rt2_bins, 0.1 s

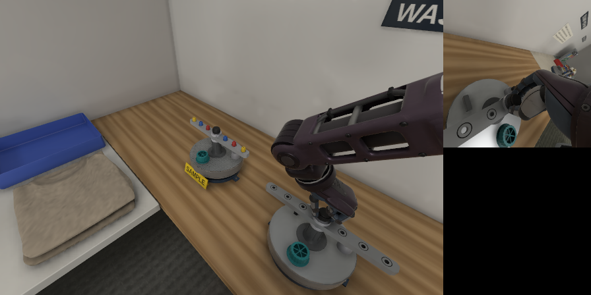R 442 -18 167, 1 0 -100, 31 -95 1, 19, tips 8 22 104, 18 54 105, 4 54 105, -9 36 47, -18 35 43. Base. Camera 126 43 538, 66 40 -63, 52 -85 0

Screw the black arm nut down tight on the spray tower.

0 126 126 129 128 128 128 235 125 119 130 128 134 129 130 134 130 128 128 128 128 128 128 128 128 128
